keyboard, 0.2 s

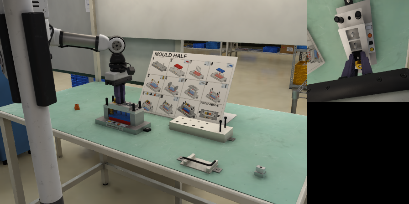R -143 345 1134, 1 100 1, -57 1 -82, 16. Base. Camera 452, -1 30 95, 100 2 0

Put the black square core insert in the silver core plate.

> f1 z15
